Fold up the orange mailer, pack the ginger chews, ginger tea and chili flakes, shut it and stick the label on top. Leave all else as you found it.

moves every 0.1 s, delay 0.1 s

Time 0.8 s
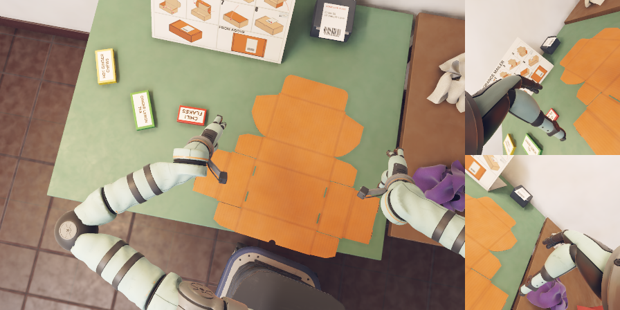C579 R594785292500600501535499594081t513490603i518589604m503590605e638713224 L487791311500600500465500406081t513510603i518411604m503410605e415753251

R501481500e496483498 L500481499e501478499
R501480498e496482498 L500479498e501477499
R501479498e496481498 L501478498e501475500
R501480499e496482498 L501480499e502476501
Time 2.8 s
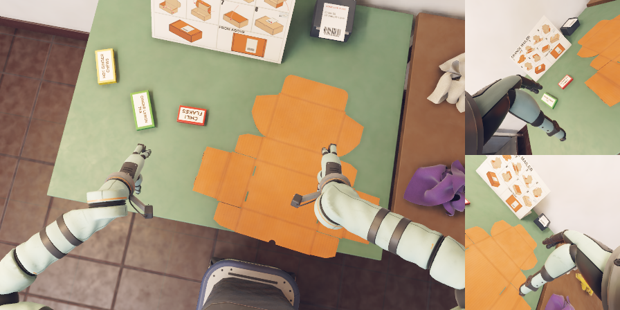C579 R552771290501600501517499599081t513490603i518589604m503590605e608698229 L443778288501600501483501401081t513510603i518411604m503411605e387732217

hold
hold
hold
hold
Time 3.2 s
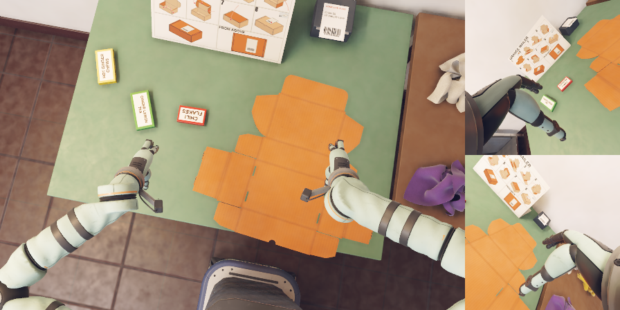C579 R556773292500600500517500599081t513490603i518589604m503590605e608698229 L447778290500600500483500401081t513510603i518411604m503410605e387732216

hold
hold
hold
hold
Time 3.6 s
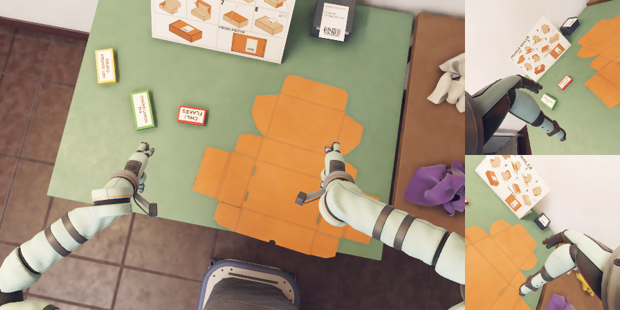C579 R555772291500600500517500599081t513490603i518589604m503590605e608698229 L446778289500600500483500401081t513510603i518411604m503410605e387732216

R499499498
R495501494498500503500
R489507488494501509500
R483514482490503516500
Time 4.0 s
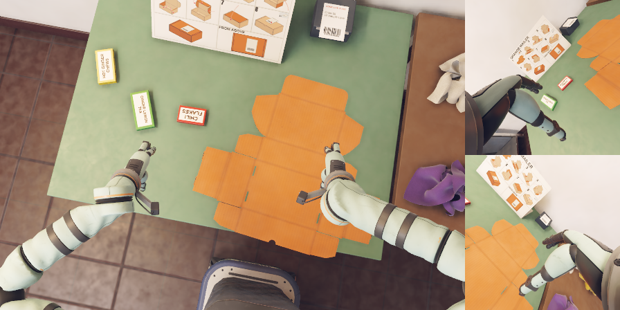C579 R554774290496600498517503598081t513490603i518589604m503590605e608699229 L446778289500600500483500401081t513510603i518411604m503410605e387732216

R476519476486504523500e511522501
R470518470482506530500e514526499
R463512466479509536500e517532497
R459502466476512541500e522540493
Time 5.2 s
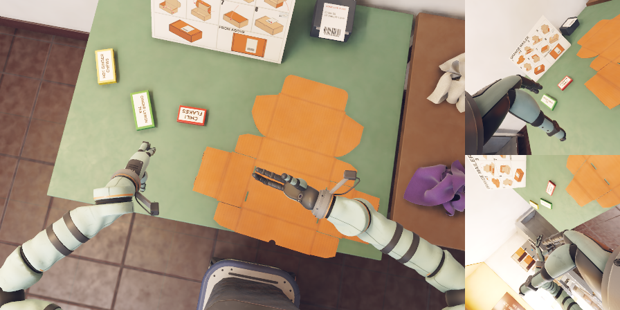C579 R522744287434439544438577514081t513490603i518589604m503590605e624750219 L446778289500600500483500401081t513510603i518411604m503410605e387732216

R590517556436533587500
R598551538442531586500e468566463
R594575517448531583500e468556460
R583588497455530577500e467547461
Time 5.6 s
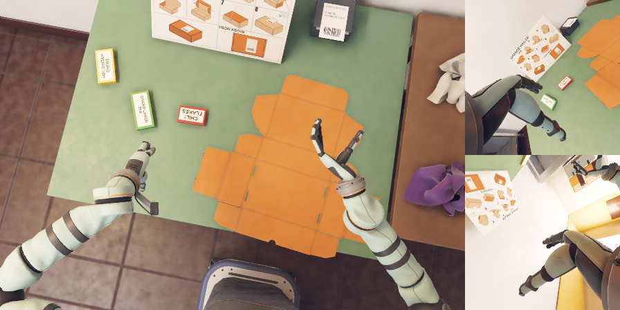C579 R564758311529497596407476527081t513490603i518589604m503590605e614779207 L446778289500600500483500401081t513510603i518411604m503410605e387732216

R568591481462529569500e469539462
R552585470468528560500e471530466
R537573466474525550500e474523471
R524557468480520538500e479516477
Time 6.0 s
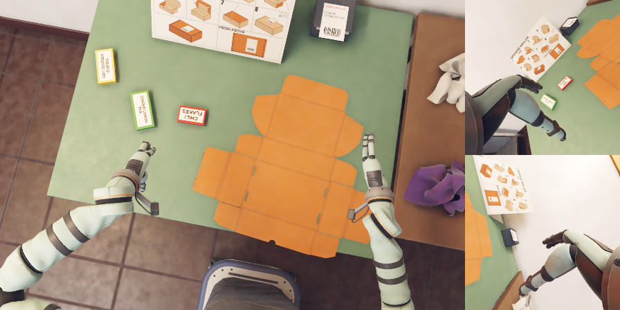C579 R591798302524576561475444579081t513490603i518589604m503590605e603795190 L446778289500600500483500401081t513510603i518411604m503410605e387732216

R515540474486515527500e485510484
R509523484492510515500
R504509493496504506500
hold
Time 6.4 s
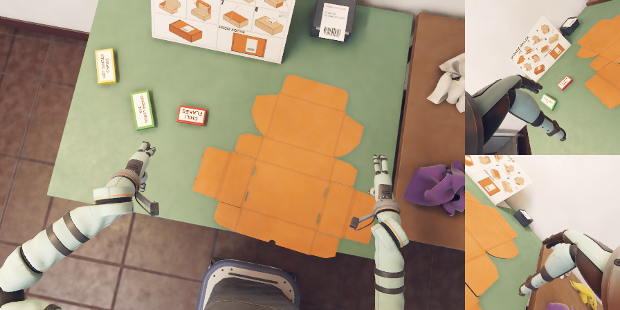C579 R596814293505590542509457590081t513490603i518589604m503590605e597800182 L446778289500600500483500401081t513510603i518411604m503410605e387732216

hold
R500498499
hold
R500498498
R500497498
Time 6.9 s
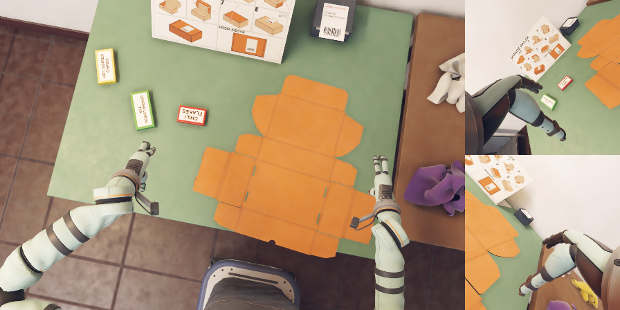C579 R596814293504591542509458590081t513490603i518589604m503590605e597800182 L446778289500600500483500401081t513510603i518411604m503410605e387732216

hold
hold
R502513502t500501500i500499500m500499500 L515513508503502499500t500499500i500501500m500501500
R503528506t500505501i500495501m500495500 L529527517507504498500t500495501i500505501m500505500
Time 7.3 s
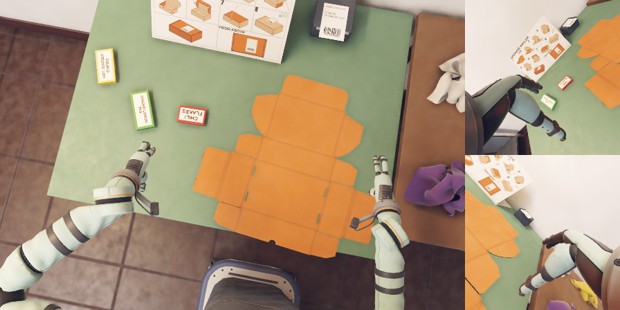C579 R596814293504591542509458590081t513490603i518589604m503590605e597800182 L447778290500600501483501401081t513510603i518411604m503411605e387732216

R503533508t500504501i500494501 L534531521508505497500t500496501i500506501
R504531508501501500500t500507501i500494501m500495500 L534532522508505497500t500493501i500506501m500505500
R503526504i500496500m500495500 L534532521509505497500i500504500m500505500
R501520500t500509501i500495501m500498500 L534531519509506498500t500491501i500505501m500502500
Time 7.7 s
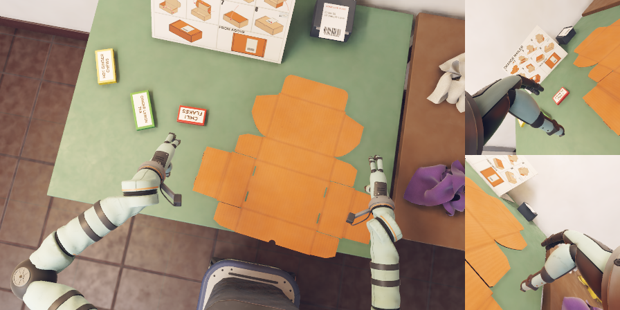C579 R597829297505591542510458590075t513496605i518582605m503584605e595800183 L461793300505599511476512404074t513504605i518418606m504416605e395751224

R500517499t500501500i500499500m500498500 L534531519509506498500t500499500i500501500m500502500
R500515499t500505500i500497500m500497500 L534532520509505497500t500494500i500504500m500503500
R501509500t500498499i500501499m500498500 L534532521509505497500t500503499i500499499m500501500
L534532521509505497500
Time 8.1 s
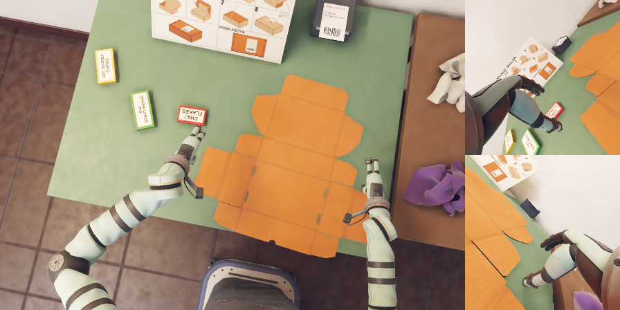C579 R597837297505590542510457590066t513501605i518578606m504581605e594800184 L476807310509597522469524408064t513498605i518422606m504420605e407767229

L534533520509505497500i500497500
Rt500498500i500501500 L534532520509505497500
L533532521509505497500
L531531519508505497500
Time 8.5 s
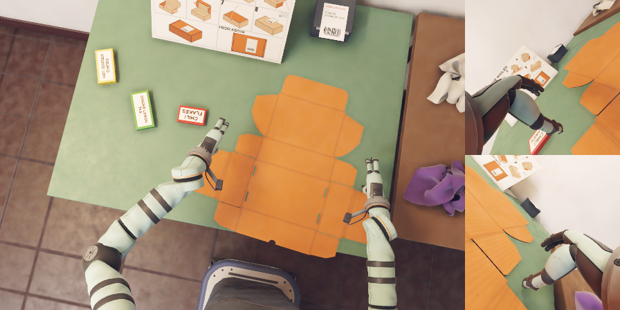C579 R597837297505590542510457590070t513498604i518580605m504580605e594800184 L490822321515593533463536414070t513502604i518419605m504419605e422778233

L520526511506503499500
L507520503503501500500
L500517500
R499498498 L499516500
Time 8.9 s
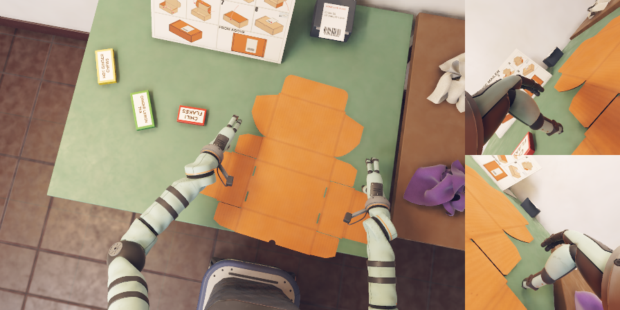C579 R597837297505590542510457590070t513498604i518580605m504580605e594800184 L497834325518591538460542418070t513502604i518419606m504419605e435784234

L500509499
hold
L500499499
hold
hold
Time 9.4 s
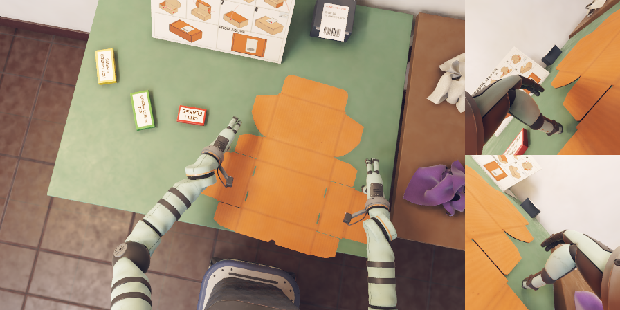C579 R597837297505590542510457590070t513498604i518580605m504580605e594800184 L497837326518591538460542418070t513502604i518419606m504419605e438785234

R500500500 L500500501
R501502501 L501502502
R501503502 L502502503
R501503502 L501502503500501500500
R501502501 L501502501
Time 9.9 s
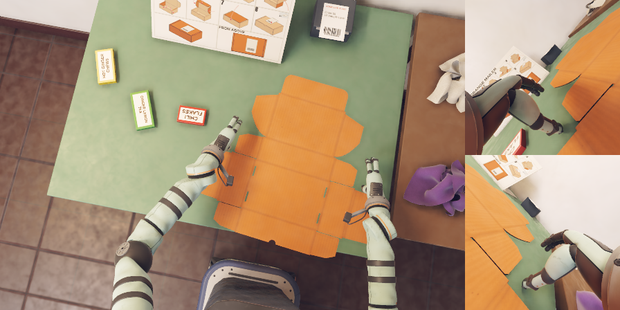C579 R598838297505590542510457590070t513498604i518580605m504580605e594800185 L498839327518591538460542418070t513502604i518419606m504419605e440785234

R500502499 L500503500
R500498499 L499498499
R500498499
hold
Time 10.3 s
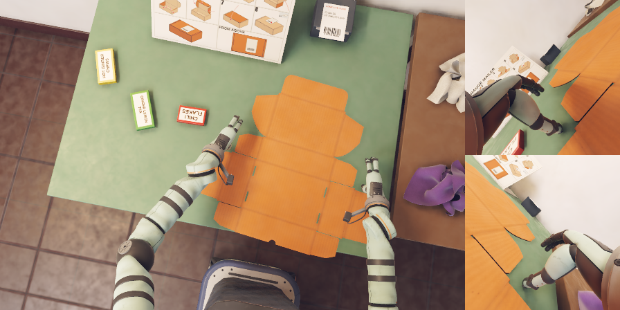C579 R598839298505590542510457590069t513499604i518580605m504580605e594800186 L498839327518591538460542419070t513502604i518419606m504419605e440784235

hold
hold
hold
R489499500 L497499495
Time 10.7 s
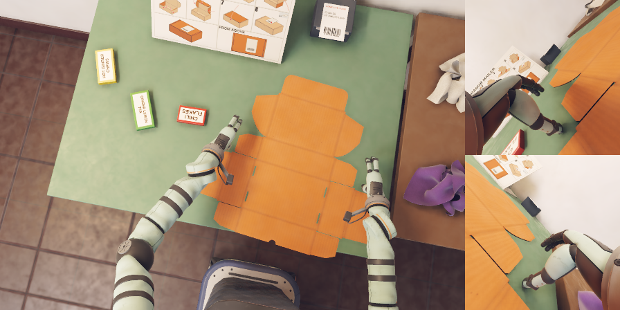C579 R598839298505590542510457590070t513498604i518580605m504580605e594800185 L498839327518591538460542419070t513502604i518419606m504419605e440784235

R481500501 L493499491
R482499499 L491499490500499500500
R485499496500499500500 L491499489
R485499491500498500500e497503493 L488499484501498499500
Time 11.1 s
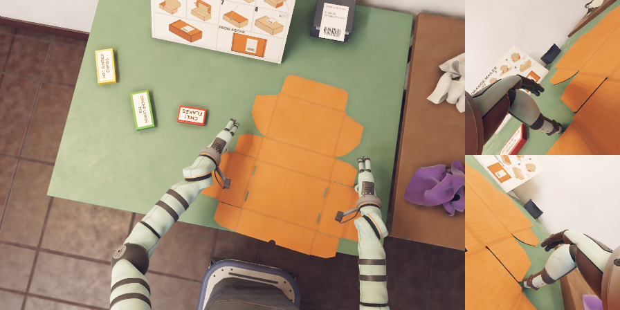C579 R591839298504591542510458590069t512499604i518580605m504580605e589801185 L495839324518591538460542418070t513502604i518419606m504419605e437786233

R484499486500498500500e502503488 L483499478501497499500
R485499479500497500500e506503482 L483500470500497500500t500501500
R486499475500497500500t501498500e506503477 L484500463500497500500
R489499472500497500500e505503475 L486499460500497500500
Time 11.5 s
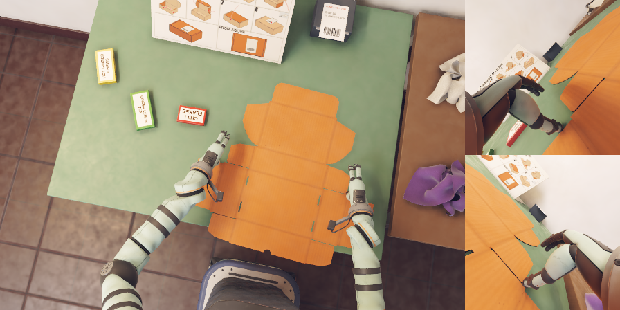C579 R585839291503591542506458591069t512499605i518580605m504580605e590802180 L489840313517591539464542417069t513501604i518419606m504419605e430790222

R491499472500496501500t501497500e504503474 L488499461500497500500t500502500
R493499475500496501500e504502477 L490500465500497500500
R494500479500497500500e503500481 L492500470500497500500
R495500485e502500486 L495499478500498500500
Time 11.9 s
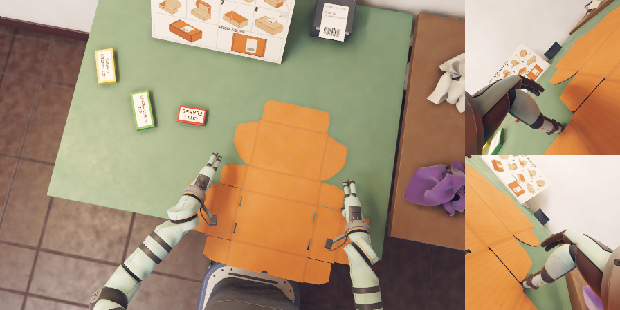C579 R581839279501591542502458591070t513498605i518580605m504580605e591804168 L483839297515591539468542415069t513501605i518419606m504419605e424795206

R497499491500499500500e502500492 L497499486t500502500
R499499495 L499500493501499500500
Rt501498499
L500500498500500500500
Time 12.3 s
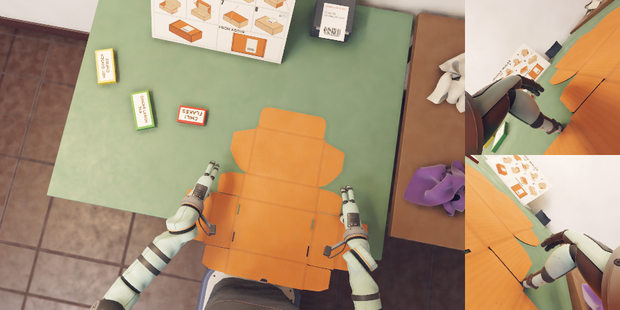C579 R580839276500591542500458591070t513498605i518580605m504580605e592804164 L482839292514590540469543415069t512501605i518419606m504419605e423797199

R500499500
R499498500500499500500 L500497498500501500500t500500499i500502500m500503500
R496490499498493499500t500498500 L503485493501508499500t500498500i500504500m500505500
R491483499496487497500 L507473486501514498500t500496500i500504500m500505500
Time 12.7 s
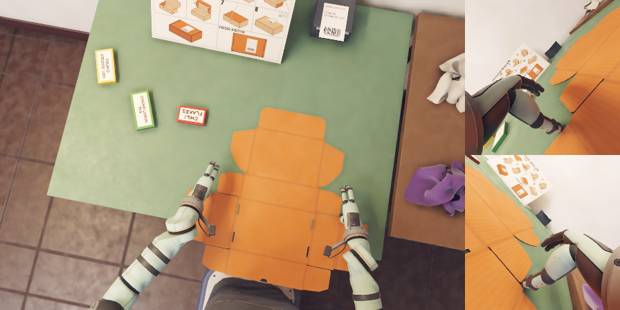C579 R580839276500591541498459591071t513497604i518580605m504580605e593804164 L483838291515591540467542416067t512501605i518421606m504421605e422797199

R484486497495484497500t499500500 L509477475501517498500t500495500i500504500m500505500
R479492496494483497500t499502500 L511486466501518498500i500504500m500503500
R478497496494483497500 L512493461501519498500t500493500i500505500m500503500
R478500496494484497500 L512497460501519498500t500499500i500501500m500501500
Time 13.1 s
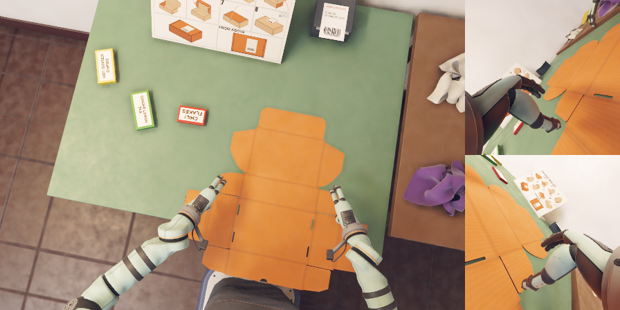C579 R572835275496594533475467591071t513497604i518580605m504580605e605799170 L487831280527589536448545427057t512495605i518426606m504426605e410789200

R477502496494484497500 L512498460501518498500
R477502496494483497500 L512498460501518498500
R477501496494483497500 L512498460501519498500
R476501496494483497500 L512497460501519498500
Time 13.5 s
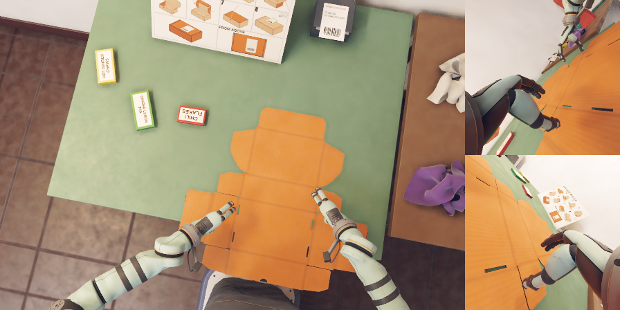C579 R562836273494597524452476584070t512498604i518580605m504580605e612794179 L493830262538588529432548445055t512494605i518426606m504427605e402782200

R477502496494483497500 L512497459501518498500
R477502496494484497500 L512498459501519498500
R477501496494484497500 L511498459500519498500
R476502496493483497500 L511498459500518498500
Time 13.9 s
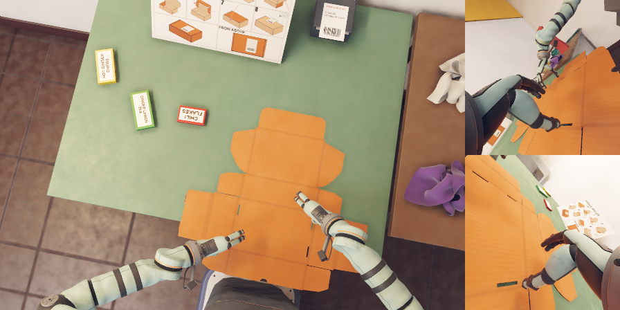C579 R552838271495599514431486571070t512498604i518580605m504580605e615788190 L499830245547586520421551466055t512494605i518426606m504427605e398776203

R476502496493484497500 L511498459501519498500
R477501496494484497500 L511500460501518498500
R477501496494484497500 L513507460500511499500
R478502496495485497500 L517517463
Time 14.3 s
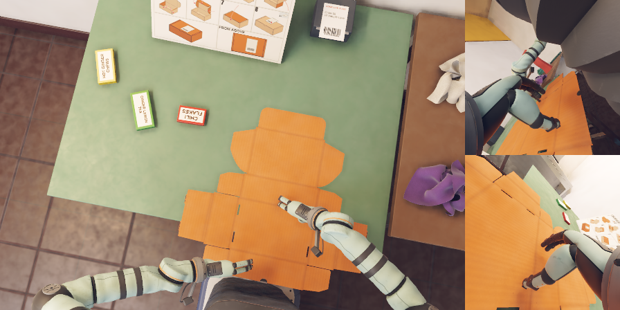C579 R542839269498600504415496553070t512498604i518580605m504580605e612784202 L504830227552585509416553487055t512494605i518426606m504427605e398773209

R486505497497490499500 L518531476500502500500
R496508498 L516538489
R500509499 L510525497
R501508500
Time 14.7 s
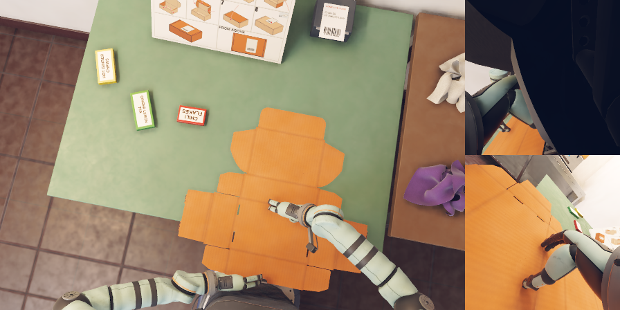C579 R537843268500600500410500543070t512498604i518580605m504580605e607783208 L512844219553584507416554489055t512494605i518426606m504427605e405784203

R501506500
R501505499m499502501 L500499500
hold
R502505499499500499500
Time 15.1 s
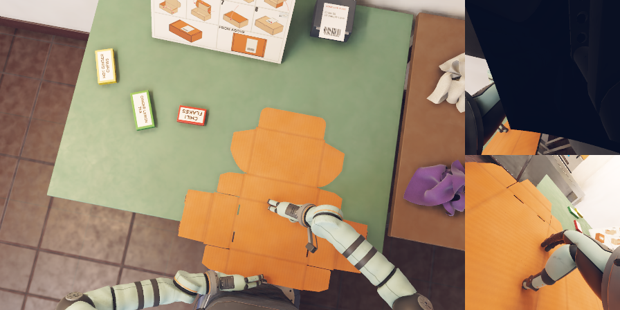C579 R536843268499600501410499543070t512497604i518580605m504579604e606783208 L512844219553585508416553489055t512494605i518426606m504427605e407785203

Rt501501501
Rm499503502
R501505499
Rm499503502 L500499500
hold
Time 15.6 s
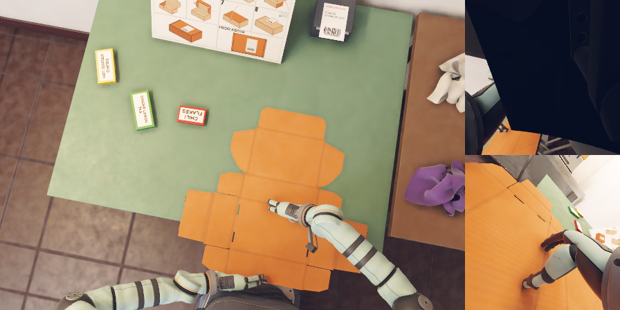C579 R536843268499600501410499543070t512498605i518580605m503579605e606783208 L512844219553585508416553489055t512494605i518426606m504427605e407785204

Rm500504501 L500498500
Rm500505501
hold
hold
R501508499m499505501 L503497508499498501500
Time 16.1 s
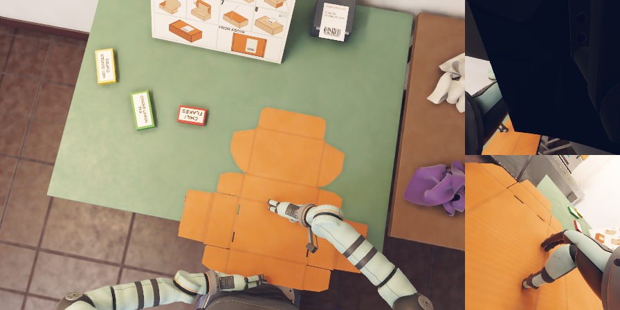C579 R537843268499600501410499543069t512498605i518580605m504579605e606783208 L512844219553585508416553489055t512494605i518426606m504427605e407785203

R501509499m499506501 L507494516499496502500
L509486516499493505500
L509479514499489508500
Rt502500499m500507501 L510476517498487510500t494495500e504502504
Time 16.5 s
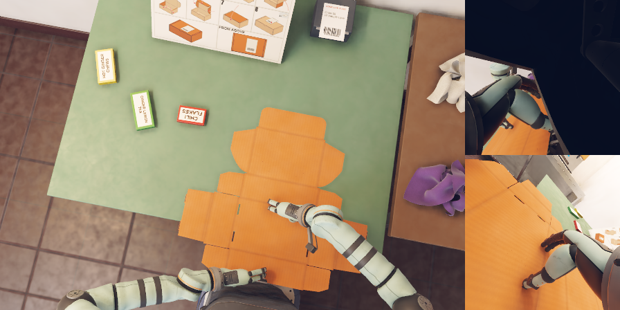C579 R536843268499600501410499543069t512498605i518580605m502579605e606783208 L514840224547588510414548481061t518500604i518426606m504427605e408785205

R502510499 L511475521497487511500t492492500e509503511
R502510499 L512477527497487512500t491490500e515504517
Rm502506501 L512480533496487512500t489489500
Rt503500500 L511486537495488513500t489489500
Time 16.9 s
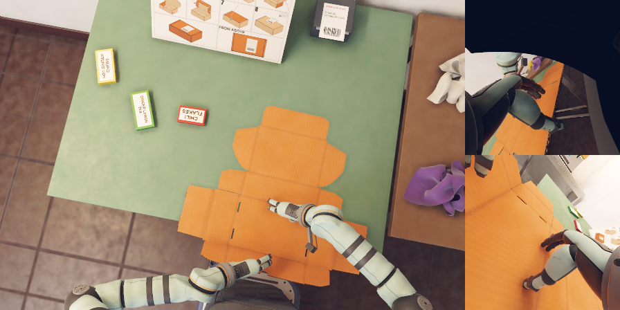C579 R537843268499600501410499543070t512498604i518580605m502582605e606783208 L517831233529595513414532461060t516499604i518426606m504427605e411787208

Rt503500501m503504502 L509492539494489513500t492490500
L507500538494494511500t495491500
L505505534495499510500
Rm502504501 L503509528496504509500
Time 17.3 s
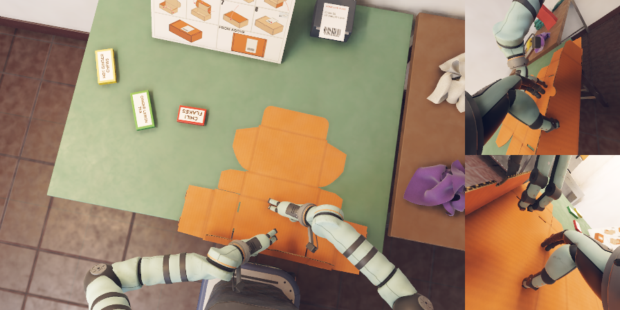C579 R537843269499600501410498543070t513499604i518580605m503582605e606783208 L520830248511599506416513448055t511494604i518426606m504427605e421787221

Rt502499500 L502511521497508507500t496495500
L501511515498509505500t497496500
Rm502503501 L500510510499508503500t497497500
L499508507500506501500
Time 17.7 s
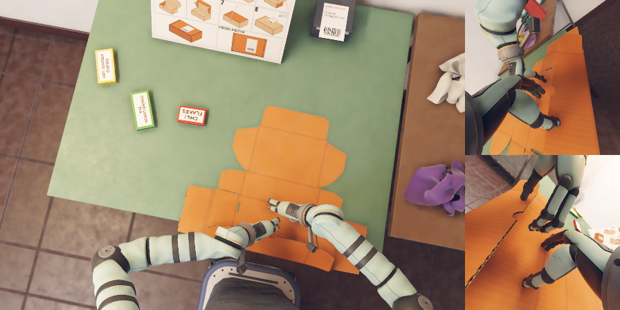C579 R537843268499600501410499543070t513499605i518580605m503582605e606783208 L521834255502600501410502456055t515494605i518426606m504427605e426781232

Lt492496500
Rt502498500
Rm503502501 Lt489496499
hold
Rt502497500m503501501 Lt488496499
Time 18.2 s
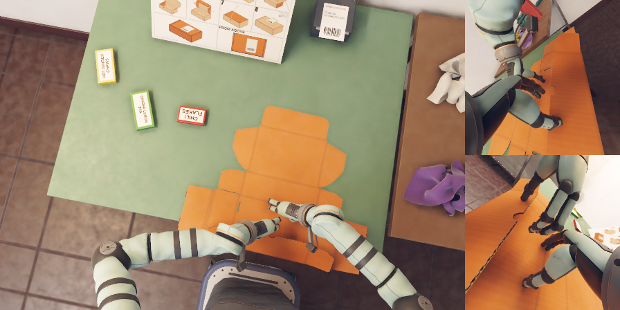C579 R537843268499600501410499543070t513499605i518580605m503582605e606783208 L521834255501600500409501459056t517495604i518426606m504427605e427779235

Lt487495499
Lt486495499
Rm503501501
Rm503500501 Lt485496499
Lt485496499
Rt502497499 Lt484496499
L497506505t484496499
Rt502496499 Lt483495499
Rm503499501
Lt482496498
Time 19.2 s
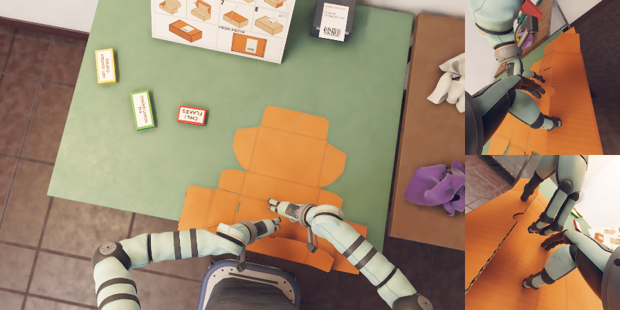C579 R537843268499600501410499543070t513499604i518580605m503582605e606783208 L521834255501600500409501459056t516495605i518426606m504427605e427779235

L497504503501500499500t482496498
L494494493502497498500t481496498
Rm503498502 L491482481502495498500
L490478470501497498500
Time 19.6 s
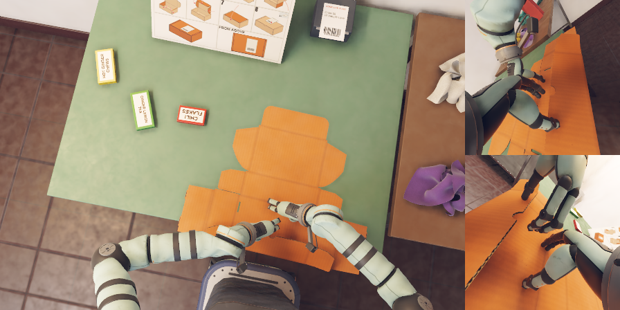C579 R536843269499600501410499543071t513498604i518580605m504581605e606783208 L520833253501600500410502456055t507494604i518426606m504427605e426781233

Rt501498500 L487478466501499499500t495498499
Rm501500502 L479478475501499499500t500500499
Rt500499500 L470478488501499498500t507502501
L463484496501499498500t513504502
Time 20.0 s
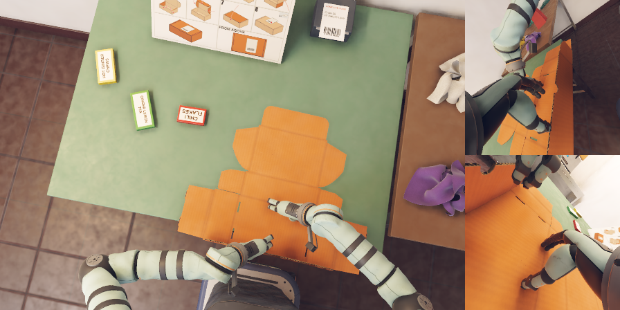C579 R536843269499600501410498543071t514497604i518580605m504580605e606783208 L514823241504600502412504453052t497491603i518426606m504427605e418781226

L459491499501499498500t513503502
Rt500499500m501500502 L457496502501499498500t509502501
L460498502501499499500
L476499501
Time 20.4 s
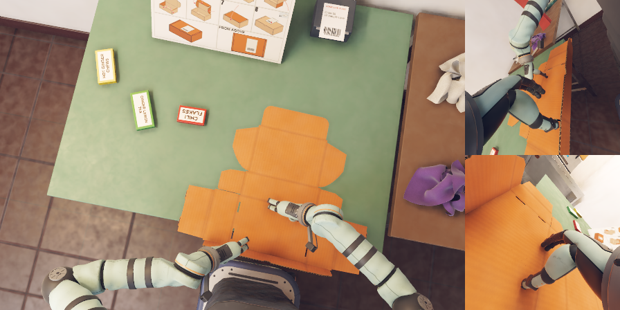C579 R536843269499600501410498543071t513497604i518580605m504580605e606783208 L497819240507600504413508451055t511494605i518426606m504427605e401770218

Rt500500501
Rt500500501
Rt500501500m501501501
Rt500501500i500498501m500499501
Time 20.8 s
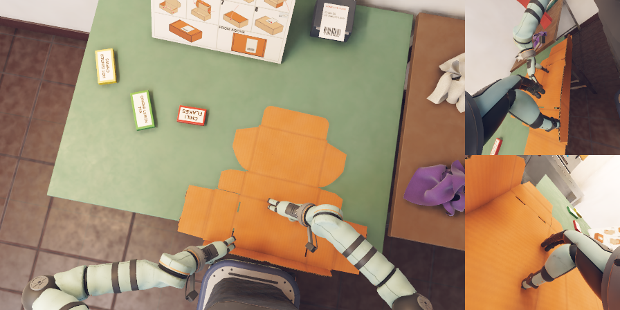C579 R536843269499600501410498543071t513497605i518580605m504580605e606783208 L491819241507600505413509451056t512495605i518426606m504427605e396765215

Rt500508501i500494501m500497500 L500499500
Rt500514501i500490501m500495500 L499507500
Rt501516501i500491500m501494500 L497521500500501499500
Rt501515501 L497531501500502499500
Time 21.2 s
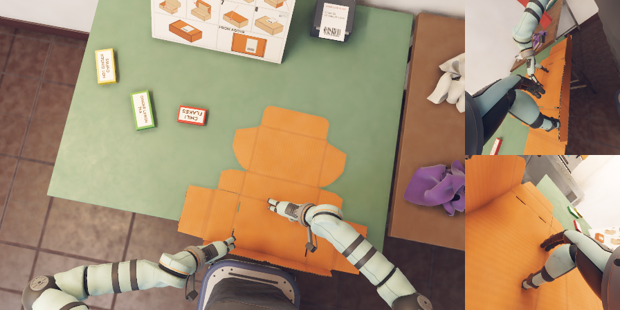C579 R536843269499600501410499543069t512497605i518578606m503580605e606783208 L490820241507600505413509451056t512495605i518426606m504427605e396765215

Rt501513501i500493500m501495500 L500534504500502500500
Rt501511501i500495501m500497501 L503524514500503501500
Rt501508501i500497501m500499501 L506508528500504500500e510493527
Rt501505501i500499501 L511499534500505500500
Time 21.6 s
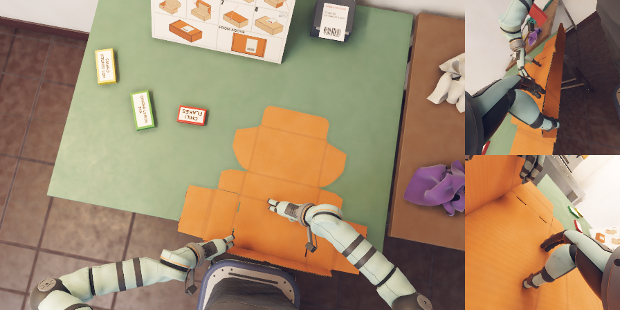C579 R536843268500600501410499543067t512499605i517577605m503579605e606783208 L490833243508600504411509454056t512495605i518426606m504427605e398769214

Rt501503500 L517499532500506500500
Ri501500500 L525501525498507500500
Rt501506500i500498500 L531502518496507499500
Rt501505501i500499500 L535503509494506498500
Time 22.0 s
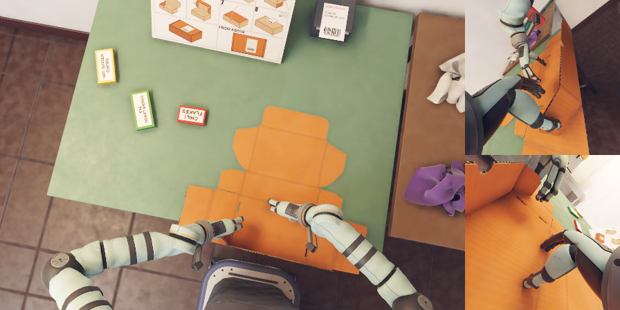C579 R536843268499600501410499543067t512499605i517577606m503579605e606783208 L497834256509600502408509462057t513496605i518426606m504427605e406766230

Rt501504501m500500501 L536503499492503497500
Rt501503501i500501500 L533503490492501497500t500497499
Rt501502500 L528505483492501497500
Rt501501500i500502500 L522506478492501497500
